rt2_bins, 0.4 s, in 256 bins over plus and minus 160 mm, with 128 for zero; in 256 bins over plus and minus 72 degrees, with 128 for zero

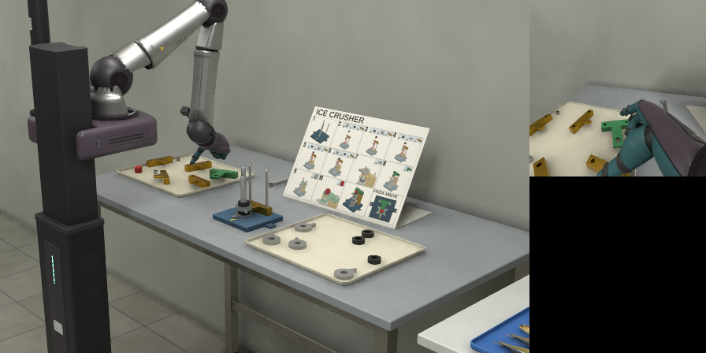R 456 77 103, 14 64 -76, 99 -4 15, 72, tips 15 -12 123, 15 105 124, 7 44 74, -10 40 66, -21 39 60. Base. Camera -1142 -1862 813, 66 69 -30, 72 -69 0

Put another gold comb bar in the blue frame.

0 107 174 114 117 135 180 65 128 128 128 128 128 128 128 128 128 128 128 128 128 128 128 128 128 128
